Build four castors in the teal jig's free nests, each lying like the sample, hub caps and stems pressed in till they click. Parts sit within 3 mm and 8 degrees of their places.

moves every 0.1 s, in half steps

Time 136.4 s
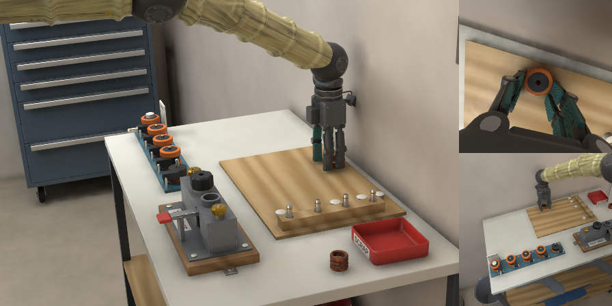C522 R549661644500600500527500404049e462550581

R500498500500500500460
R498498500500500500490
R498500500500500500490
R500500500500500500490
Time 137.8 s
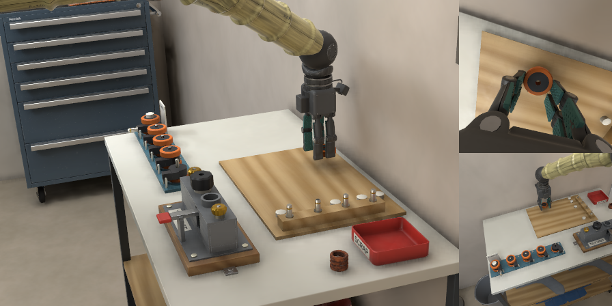C522 R544653644501600500527500404049e463537574

R409480491
R399478491e495422462
R394478489e491424465
R394478489e489428474
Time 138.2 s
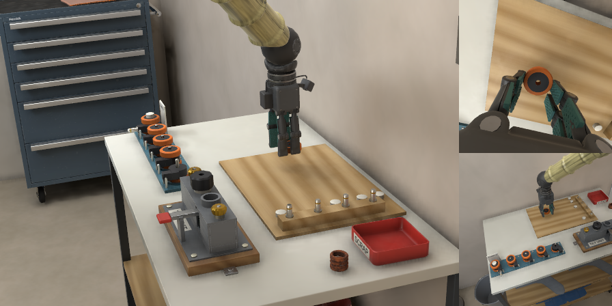C522 R520649642501600500527500404049e462518566

R397478491e485430483
R397478491e482432489
R397478491e479432496
R397478491e478436500
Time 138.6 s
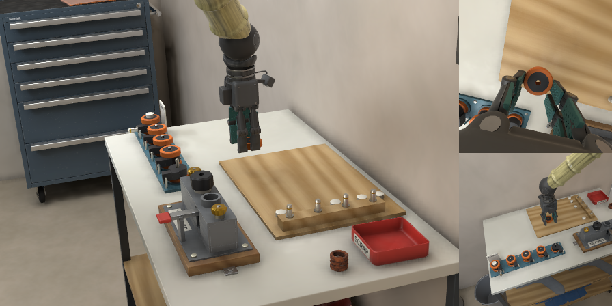C522 R498644640501600501527500404049e458503564

R396478489e476440504
R397480491e475442509
R411482492e478450512
R426486494e480460514
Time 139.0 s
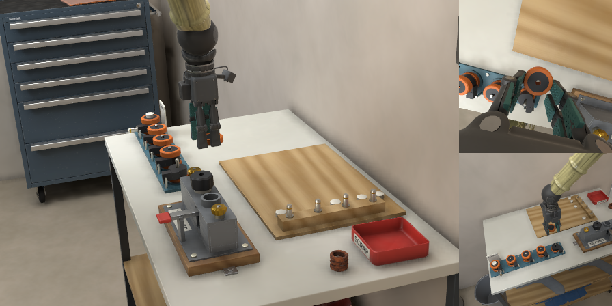C522 R476640637501600500527500404049e453489566

R447500498
R465514498
R482518499
R494514499
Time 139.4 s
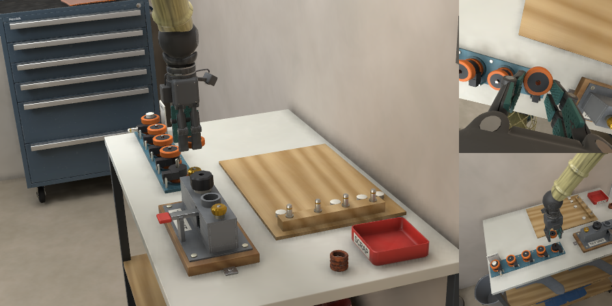C522 R468642637500600500527500404049e451487570

R500508500
R500504502
R500502502
hold
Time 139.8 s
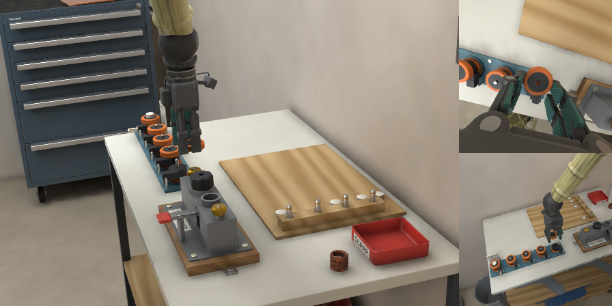C522 R468643637500600500527500404049e451488570

R500500500
hold
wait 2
R481502495
R464504491e493488507
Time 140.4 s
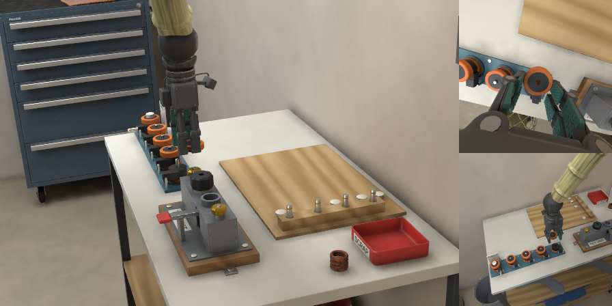C522 R466644636500600500527500404049e451487571

R457506488e492488510
R459506489500500502500e490488514
R472510491e495496515
R487514496e500504512
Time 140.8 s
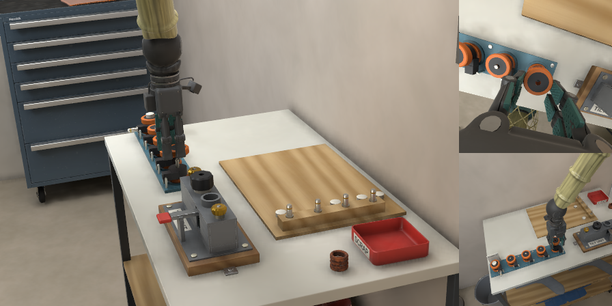C522 R458645634500600500527500404049e449485574

R496516499e504510509
R498516500e504512509
R498516500e502512512
R500516500e502510512
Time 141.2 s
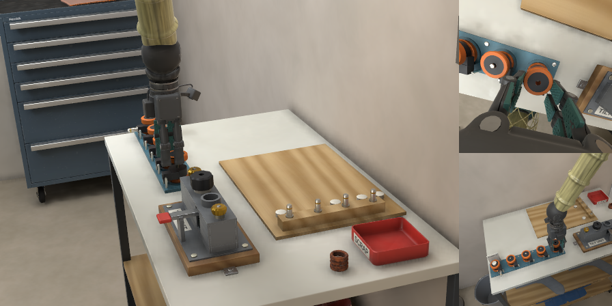C522 R458649634499600500527500404049e449487576

R500510500e501506506
Re500502502
hold
hold
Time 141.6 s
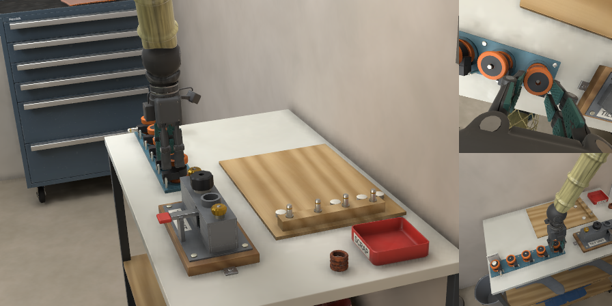C522 R458650634499600500527500404049e450488577

R500508500
R500516500
R500518500
R498512502
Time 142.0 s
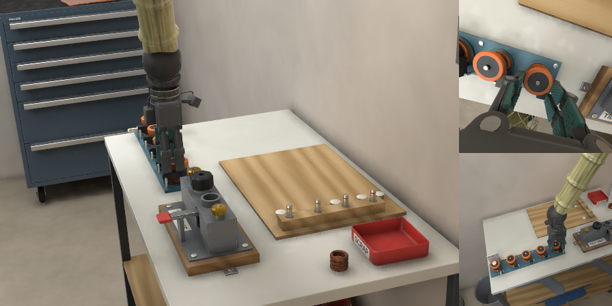C522 R458653634499600500527500404049e450490579

hold
R498502500
R500502500
hold
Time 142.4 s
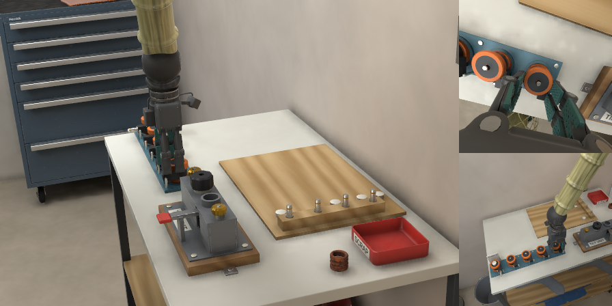C522 R458653634500600500527500404049e450490580

R500502500500498500513
hold
R500502500500500500500
hold
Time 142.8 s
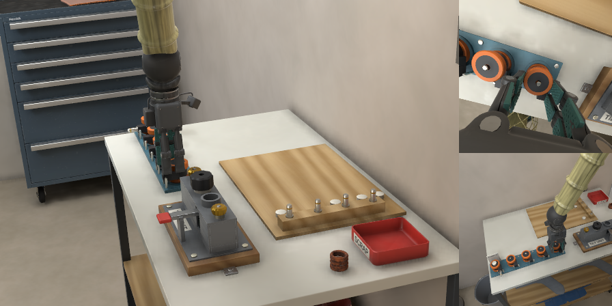C522 R458653634500600500527500404049e450490580

hold
hold
hold
hold
hold
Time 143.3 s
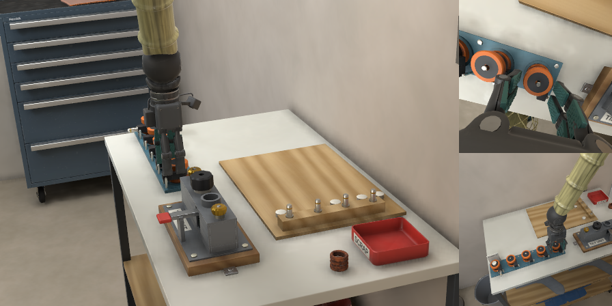C522 R458654634499600500527500404062e450490580

hold
R500478500e499488482
R504456497500500500471e496474466
R517450491e495472454
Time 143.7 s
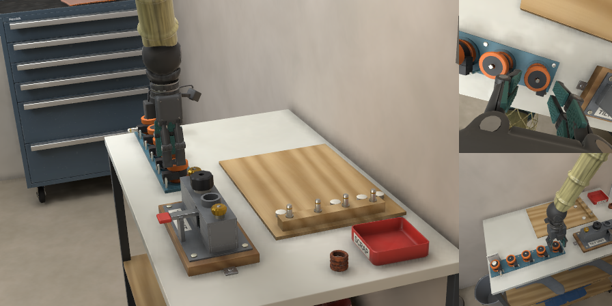C522 R459648634500600500527500404056e450487576

R531458482e502484445
R547476477e509500441
R560492470e516514442
R574502460e521526437
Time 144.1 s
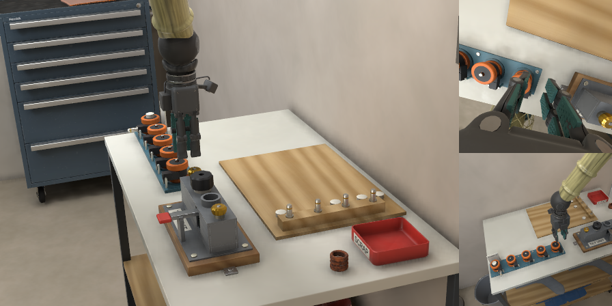C522 R470643628499600500527500404033e451486564

R585504453e522534433
R590506446e518534434
R589506441e514532434
R583508435e512532435
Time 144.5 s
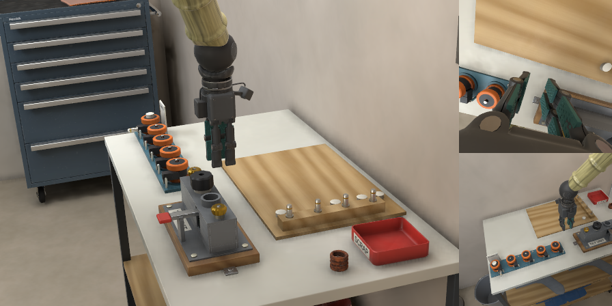C522 R489644615499600500527501404033e455494549

R579506434e511532437
R574506429500500498500e507528440
R571506424e503526440
R568506420e501526441
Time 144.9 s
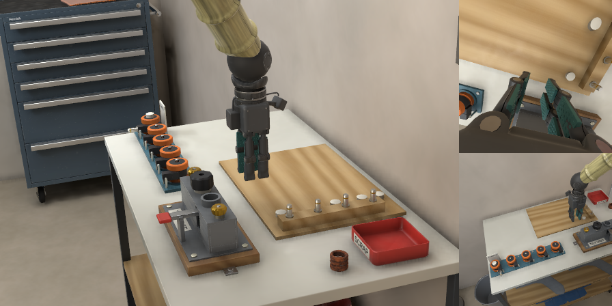C522 R505646599499600500527501404033e457501534

R562506421e499526443
R550506432e499522453
R535508447e498516466
R522514465e501516482
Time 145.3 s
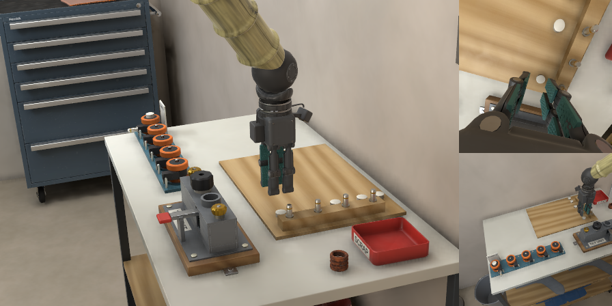C522 R515648585499600501527501404033e456506523

R511520482e503514495
R505516493e504512499
R500510498
hold
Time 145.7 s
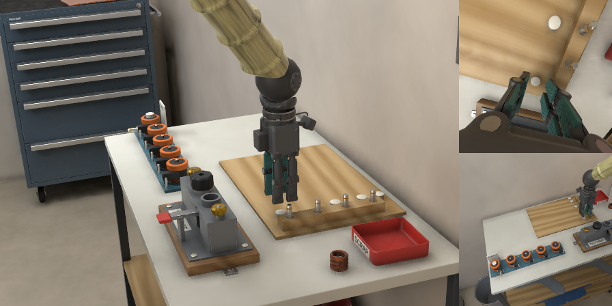C522 R516651583499600500527500404033e457509522

hold
R500498502
hold
hold
hold
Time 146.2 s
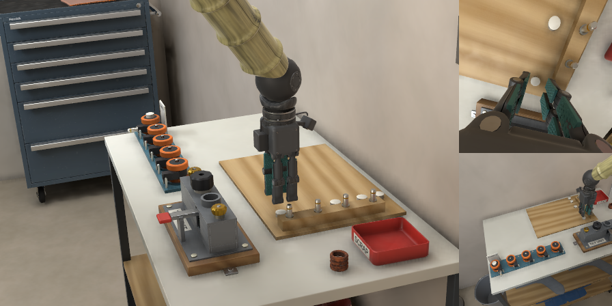C522 R517651583500600500527500404033e457509523

R498516500
R498534502
R498540502
R500532500
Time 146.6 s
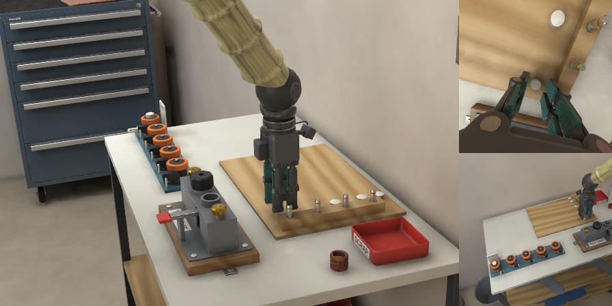C522 R516657583499600500527500404033e459512525

R498522500
R496514501
R498506502
R500502502
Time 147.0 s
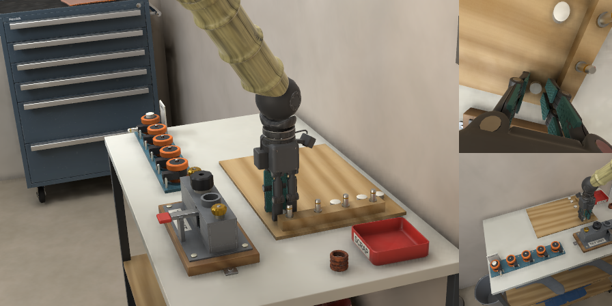C522 R516660583500600500527500404033e459515526

R500500500
R500498500500500498467
R500498500e499500496
hold
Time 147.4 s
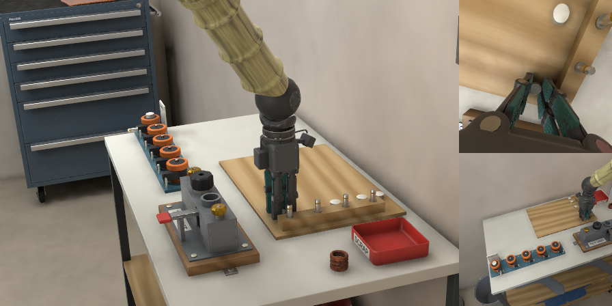C522 R516660583500600500527500404020e459514526

hold
hold
hold
R498482502
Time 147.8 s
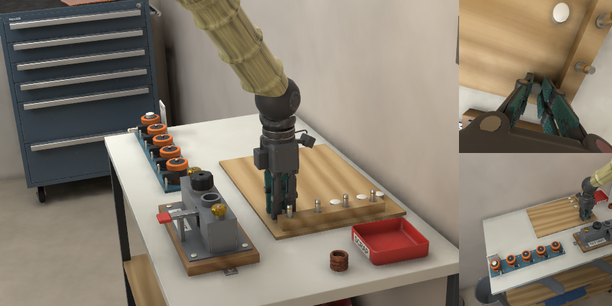C522 R516660583500600500527500404018e459515525

R497464507
R489464518
R482476532
R471484550e501484528
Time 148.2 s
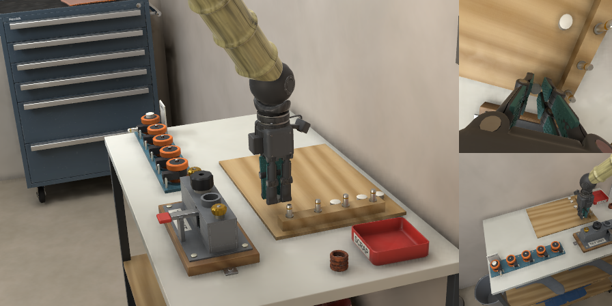C522 R514653588501600500527500404018e458509527

R462488566e502482540
R454488582e503480557
R450486591e500476565
R448484593e499478569
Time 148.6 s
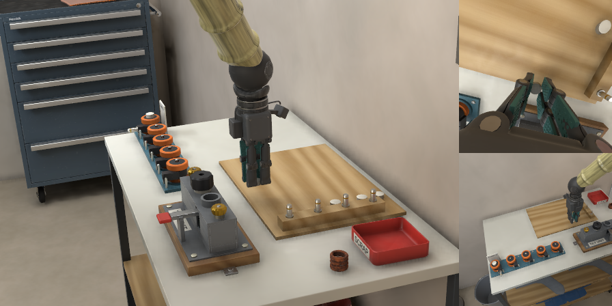C522 R504651606501600500527500404018e459504539

R446486594500500502500e499484569
R446486594e497484570
R448486593e493482572
R446486594e491484573
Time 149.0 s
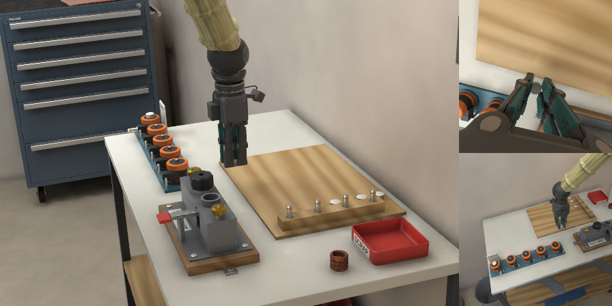C522 R492648627500600500527500404018e458500555

R447486596e491488569
R448486593e487486572
R448486591e485490574
R448486591e485492570
